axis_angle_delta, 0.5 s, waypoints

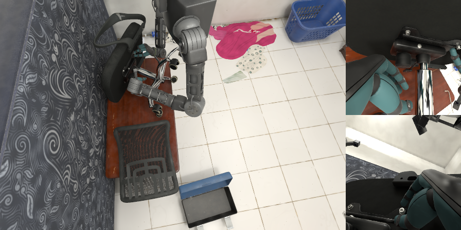R 280 -101 684, 99 11 8, -9 5 100, 11, tips 15 29 124, 15 66 126, 7 43 68, -10 40 62. L 287 93 667, -69 -38 -62, -73 42 55, 22, tips 15 -29 124, 21 -66 126, 4 -66 125, -12 -66 122. Base. Camera 322 795 1839, -12 -32 -94, -95 32 1

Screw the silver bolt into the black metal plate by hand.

right position: -0.4 0.4 0.1; rotation: -0.77 0.63 -0.11 25.2; gripper: 1.0; thumb: 0.0 0.0 0.0; index: 0.0 -0.1 0.0; middle: -0.1 0.0 0.6; ring: -0.1 0.0 0.3
left position: 0.1 0.0 0.0; thumb: 0.0 0.0 0.0; index: 0.0 0.0 0.0; middle: 0.0 0.0 -0.1; ring: 0.0 0.1 0.0
base: 0.0 0.0 0.0
